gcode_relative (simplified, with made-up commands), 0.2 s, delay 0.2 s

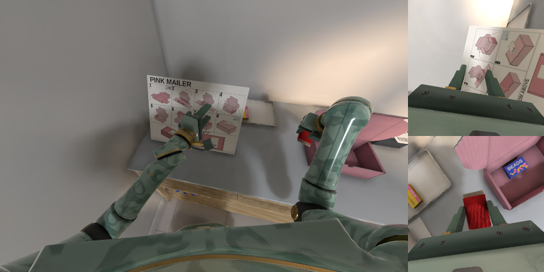R 430 -438 924, 36 -27 -89, -63 -78 -2, 49. L 497 -43 1003, 82 -58 -5, -6 -1 -100, 44. Base. Camera 142 -5 1356, 58 -4 -81, -8 -100 0

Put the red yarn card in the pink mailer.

T1 G91 G1 X-22.4 Y-45.2 Z-8.4 A1.5 B0.1 C8.0 S44.5
